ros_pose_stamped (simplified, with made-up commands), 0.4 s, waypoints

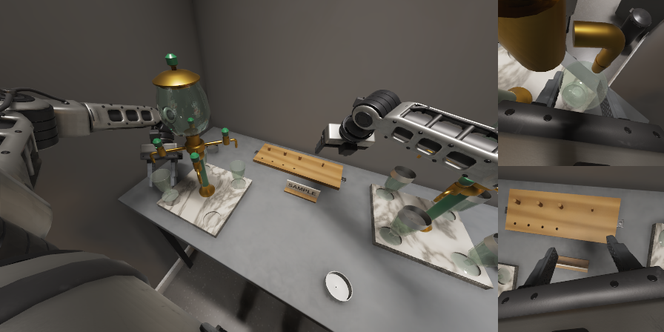R 609 -28 184, 48 15 -87, 30 -95 0, 78. L 315 426 115, -63 -33 -70, -47 88 -1, 55. Base. Head 25 43. Camera 115 35 509, 66 31 -68, 42 -91 0
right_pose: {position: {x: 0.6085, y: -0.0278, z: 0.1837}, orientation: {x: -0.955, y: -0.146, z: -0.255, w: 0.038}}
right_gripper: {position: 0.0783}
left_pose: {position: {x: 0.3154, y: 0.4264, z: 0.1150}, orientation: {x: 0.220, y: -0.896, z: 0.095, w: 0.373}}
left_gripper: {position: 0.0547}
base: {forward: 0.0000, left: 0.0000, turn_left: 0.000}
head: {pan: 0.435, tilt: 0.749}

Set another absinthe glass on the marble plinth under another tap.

right_pose: {position: {x: 0.6086, y: -0.0276, z: 0.1840}, orientation: {x: -0.955, y: -0.146, z: -0.255, w: 0.038}}
left_pose: {position: {x: 0.3178, y: 0.4259, z: 0.0989}, orientation: {x: 0.221, y: -0.899, z: 0.093, w: 0.365}}
left_gripper: {position: 0.0490}
